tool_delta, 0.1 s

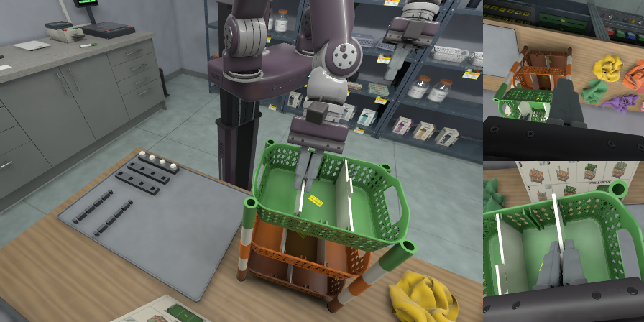R 134 310 276, -14 87 -48, -96 0 29, 8. L 395 200 559, -17 93 -32, 90 1 -45, 0. Base. Camera 680, 3 68 73, 100 -5 0

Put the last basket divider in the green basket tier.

R496500503500500499492 L501500500500500500500 B500500500
